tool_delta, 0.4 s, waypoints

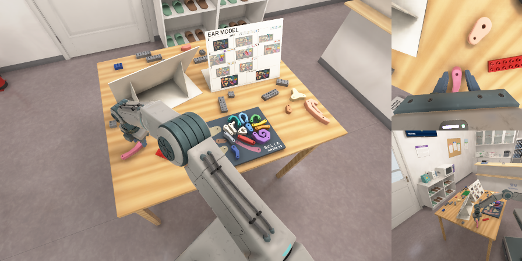R -250 759 413, 1 100 0, 87 -1 -49, 40. Base. Head 48 58. Camera 788, 0 85 53, 100 0 0

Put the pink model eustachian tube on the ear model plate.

R500500509501500500474 B500500500 E499500
